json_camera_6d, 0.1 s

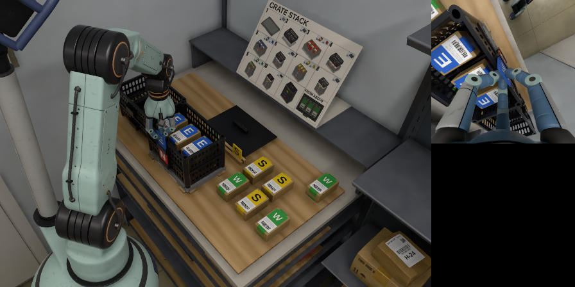R -174 -30 1276, -4 75 66, -94 -25 23, 1, tips 0 -7 146, 10 6 147, -6 3 146. Base. Camera 1091, 0 -70 -71
{"arm": {"position": [-0.174, -0.030, 1.276], "rotation": [-0.341, 0.612, -0.713, -0.939, -0.253, 0.232], "gripper": 0.001, "thumb": [0.000, -0.007, 0.146], "index": [0.010, 0.006, 0.147], "middle": [-0.006, 0.003, 0.146]}, "base": [0.000, 0.000, 0.000]}

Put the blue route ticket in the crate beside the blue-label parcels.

{"arm": {"position": [-0.174, -0.026, 1.280], "rotation": [-0.341, 0.604, -0.721, -0.939, -0.257, 0.229], "gripper": 0.000, "thumb": [0.000, 0.001, 0.141], "index": [-0.003, -0.003, 0.139], "middle": [0.004, 0.000, 0.141]}, "base": [0.000, 0.000, 0.000]}
